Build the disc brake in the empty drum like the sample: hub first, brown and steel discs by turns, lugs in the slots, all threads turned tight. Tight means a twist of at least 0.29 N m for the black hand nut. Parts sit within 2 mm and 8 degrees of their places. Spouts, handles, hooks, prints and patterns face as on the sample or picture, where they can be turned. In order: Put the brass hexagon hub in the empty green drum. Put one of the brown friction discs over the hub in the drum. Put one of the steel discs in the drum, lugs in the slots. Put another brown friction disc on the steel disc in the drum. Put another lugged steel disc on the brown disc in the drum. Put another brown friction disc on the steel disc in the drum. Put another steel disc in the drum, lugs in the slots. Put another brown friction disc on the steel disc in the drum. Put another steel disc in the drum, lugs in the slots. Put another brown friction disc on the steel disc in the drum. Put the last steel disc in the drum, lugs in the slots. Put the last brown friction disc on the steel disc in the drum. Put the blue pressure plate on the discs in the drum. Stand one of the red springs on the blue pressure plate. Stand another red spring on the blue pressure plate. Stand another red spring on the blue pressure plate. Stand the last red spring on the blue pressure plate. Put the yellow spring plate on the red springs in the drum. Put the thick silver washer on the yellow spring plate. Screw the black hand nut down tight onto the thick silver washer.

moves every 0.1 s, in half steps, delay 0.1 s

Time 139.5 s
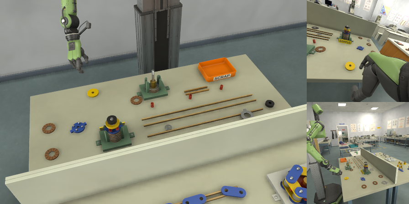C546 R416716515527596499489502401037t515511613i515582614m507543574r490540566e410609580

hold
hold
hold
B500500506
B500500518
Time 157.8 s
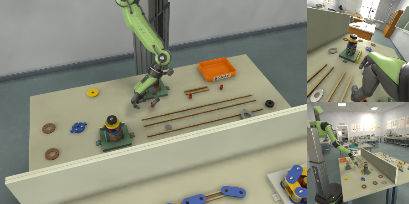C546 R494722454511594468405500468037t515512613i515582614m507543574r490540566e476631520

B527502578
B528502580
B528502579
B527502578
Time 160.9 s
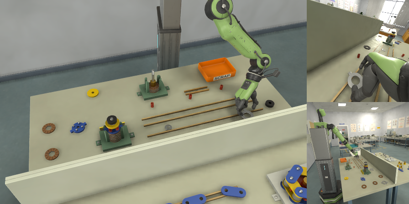C546 R600730451518593469415499448037t515512613i515582614m507543574r490540566e565638509

R502526500506514501500
R500516502504506502500
hold
hold
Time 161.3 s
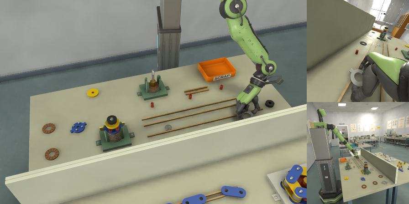C546 R601735451514594469409500459037t515512613i515582614m507543574r490540566e578639511

hold
hold
R500504500502500502500t500503496i500496494
R500508500t501505494i501495493
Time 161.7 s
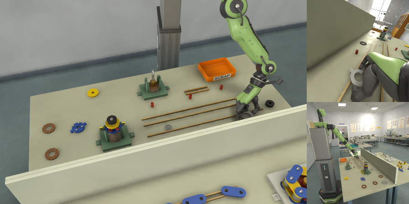C546 R601735451514594470409500459037t515512613i515582614m507543574r490540566e579639511

R500510502504502502500i501496495
R500508500t499499501i500501500
Rt499500503i500498501m500500499
R500504502502500500500t499502502i500496501m500500497r500500497
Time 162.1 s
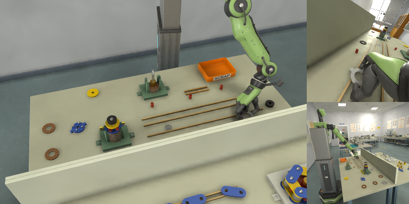C546 R601736451512595472408500460031t516515608i516579607m507543574r490540566e583638512

Rt500504500
R502500500t500505499i500496499m500500497r500500497
R502494500496496498500m500500497r500500497
R500486500494492497500m500500497
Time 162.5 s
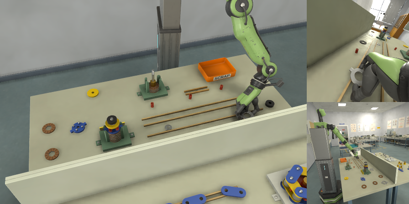C546 R601736451512595472408500460032t516514610i516578608m507544571r490540563e584638512

R496482500496486498500m500500497r500500497
R498480500498478498500
R500478500500470500500m500500497r500501497
R500474498500464500500
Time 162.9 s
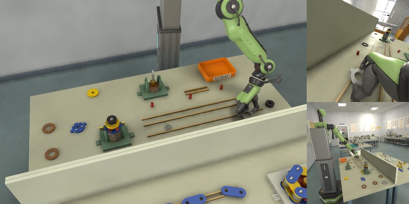C546 R601733451516594471413500451031t515515610i516578608m507544568r490540559e572639510

R501474494502460500500
R501478490502460500500m500501498r500501499
R505480487502460502500
R505484487502460502500
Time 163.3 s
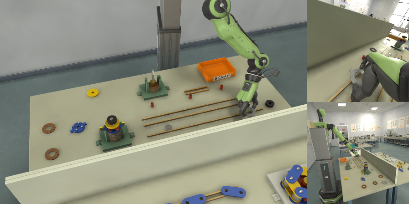C546 R601728450523595477429500430031t515515610i516578608m507544565r490542557e559635506

R507486489502460502500
R507486489502460502500
R509486489502460502500
R509488491502460502500
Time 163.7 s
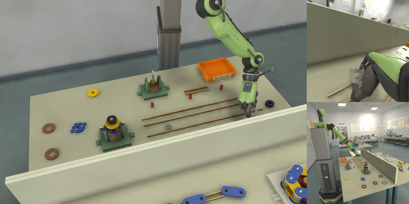C546 R603725448526595486451501413032t515515610i516578608m507545564r490542557e552631501

R510486495502460502500
R508486497502460502500
R508484499500460502500
R508486503500460502500
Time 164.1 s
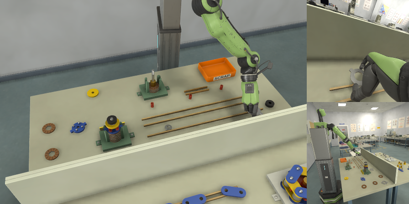C546 R604723447528596495478501403032t515515610i516578608m507545564r490542557e548626497

R509486505500460504500
R507486507500460504500
R505484512500462502500
R505484514500462502500
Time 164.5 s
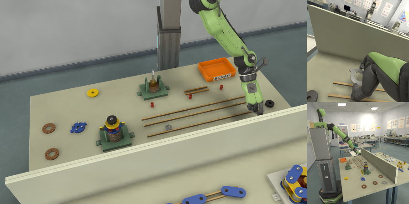C546 R606720448525597503506502400032t515515610i516578608m507545564r490542557e545621494

R504486516500460502500
R504486518500460502500
R502486522500460502500
R500484522500460502500
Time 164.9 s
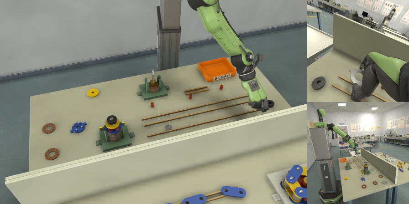C546 R607717451522597510534503406032t515515610i516578608m507545564r490542557e543616491

R499484526500460502500
R499484526500460502500
R497486528500460502500
R495484531502460500500
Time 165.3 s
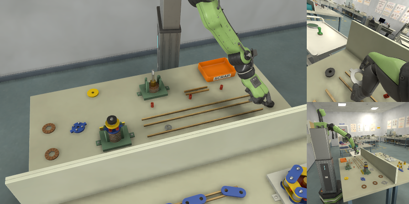C546 R607714456516597516559504419032t515515610i516578608m507545564r490542557e541610487

R495484533502460500500
R493484535502460500500
R489484535502462500500
R488482537502462500500
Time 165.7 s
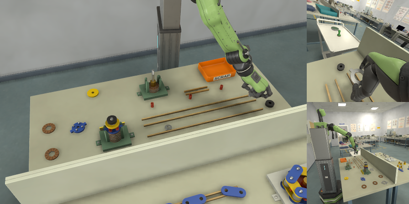C546 R606711463510597520579504439032t515515610i516578608m507545564r490542557e541605485

R488482539502460498500
R486482540504460498500
R484480542506460497500
R484478542506460497500
